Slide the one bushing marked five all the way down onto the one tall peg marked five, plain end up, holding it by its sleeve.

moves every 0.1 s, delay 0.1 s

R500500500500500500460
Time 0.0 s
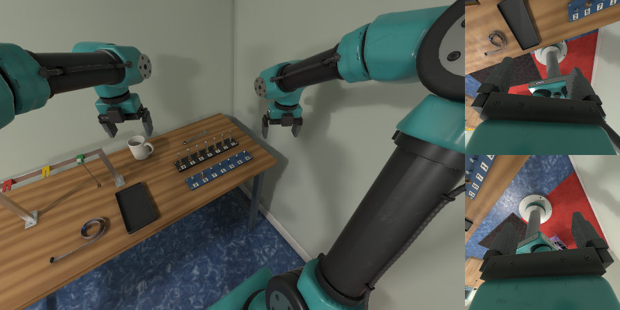C544 R541605385500600501600500508094 L428589365500600501600500507094

R495502501500502500460
R488505502500505500460
R477511503500508500460
R466516504500512500460
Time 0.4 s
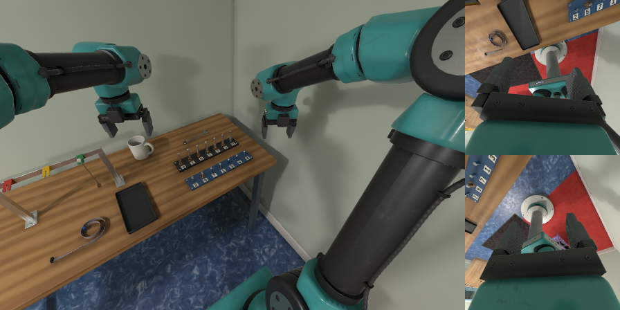C544 R538607385500600501600500503072 L428589365500600501600500507094

R457519505500515500467
R454520506500517500500
R451522506500517500500
R451522506500517500500
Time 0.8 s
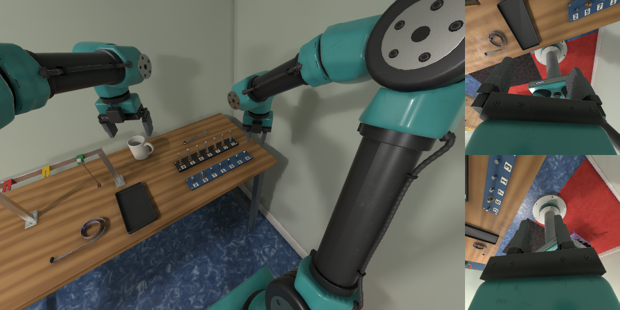C544 R516617388500600501597500476034 L428589365500600501600500507094

R451522506500518500500
R451522507500518500500
R451523507500518501500
R452524506500517501500
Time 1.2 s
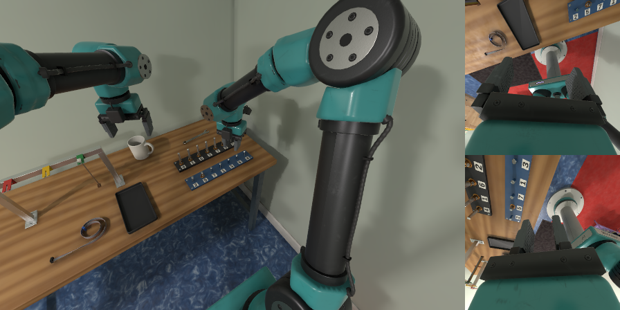C544 R497625390501600500589499454034 L428589365500600501600500507094

R454527506500517500500
R455531506500518500500
R460536506501518500500
R465540504501518500500
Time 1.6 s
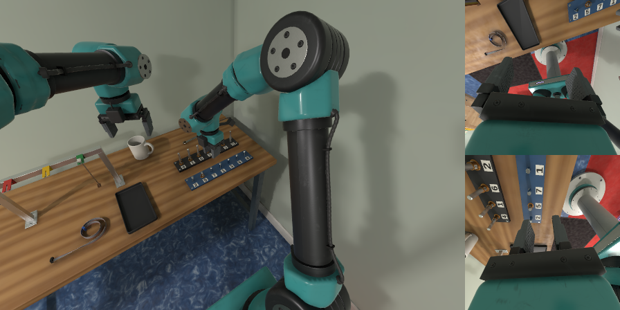C544 R478638393501600500574499432034 L428589365500600501600500507094

R474542504500516501500
R482544503500512501500
R491537501500507500500
R496525500
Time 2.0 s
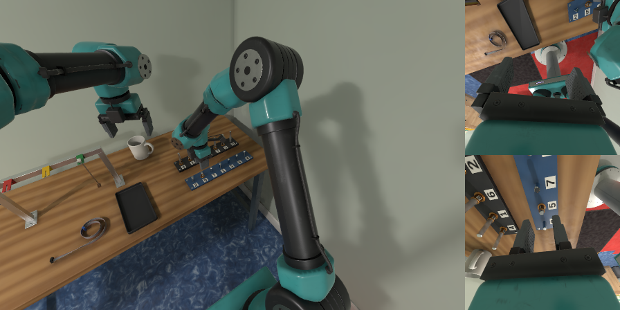C544 R467656394500600500558499419034 L428589365500600501600500507094

R499514500
R501506500501500501500
hold
hold
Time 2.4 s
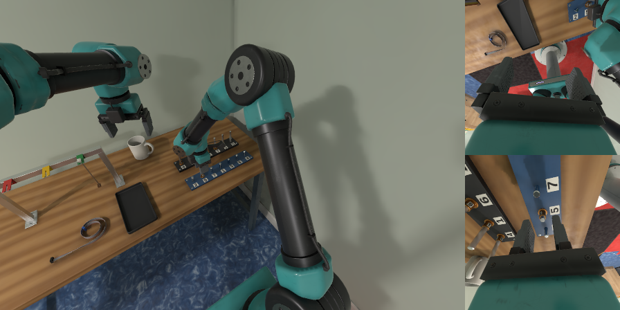C544 R467661394500600500557500418034 L428589365500600501600500507094

hold
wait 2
R499506500
R498513499
R498517499
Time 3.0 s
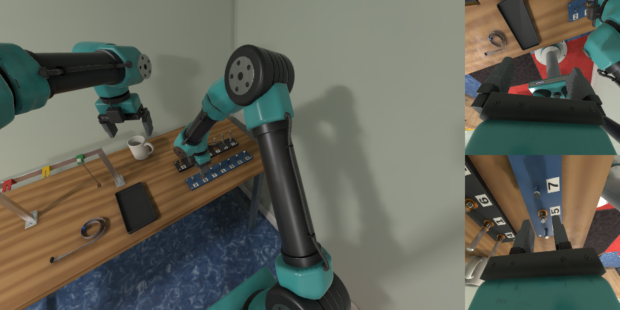C544 R467664394500600500557500418034 L428589365500600501600500507094

R499517499
R500515499
R500511500
R500506500
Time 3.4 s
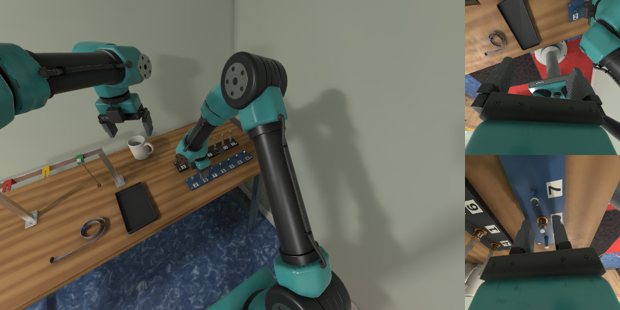C544 R466670394500600500557500418034 L428589365500600501600500507094

hold
hold
R500500500500500500466
hold
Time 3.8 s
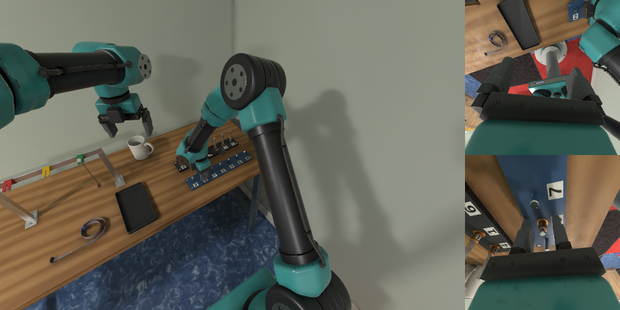C544 R466671394500600500557500418034 L428589365500600501600500507094

hold
hold
hold
hold
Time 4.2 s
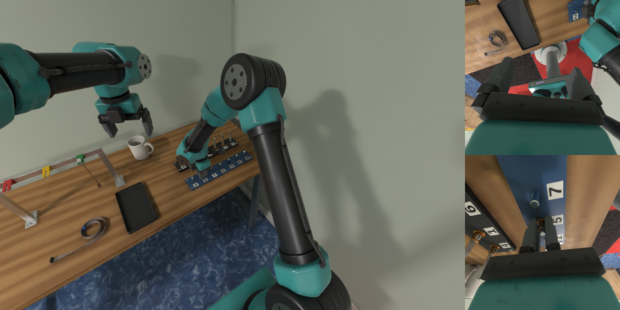C544 R466671394500600500557500418013 L428589365500600501600500507094

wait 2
R500493500
R500485500
R500476500
R501471502
